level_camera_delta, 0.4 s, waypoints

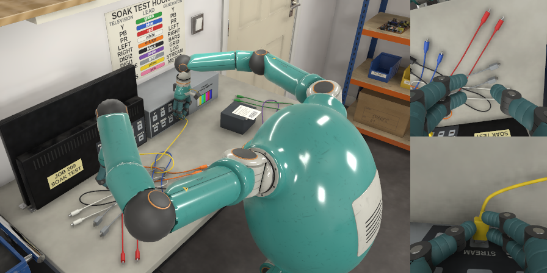R -90 886 1427, -4 100 2, -52 0 -85, 8, tips 0 -11 144, 12 12 146, -12 16 147. L -227 715 801, -7 99 11, -80 1 -60, 26, tips 0 22 146, 12 -21 147, -12 -21 147. Base. Camera 1785, 0 57 82, 100 -1 0

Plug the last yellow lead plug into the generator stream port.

R489501510500500501492t500524486i500479490m500476489 L499501501500500500499t500500500i500500500m500500500 B500500500
